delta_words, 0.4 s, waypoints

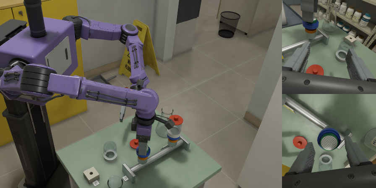R 42 810 731, 0 100 0, -12 0 -99, 63. L -5 825 879, -13 30 -94, -99 0 14, 76. Base. Camera 955, 2 62 79, 100 -4 0

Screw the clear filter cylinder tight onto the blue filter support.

R left 23 up 19 away 9 ccw 34 tipleft 1 open 9 L right 1 ccw 1 B500500500
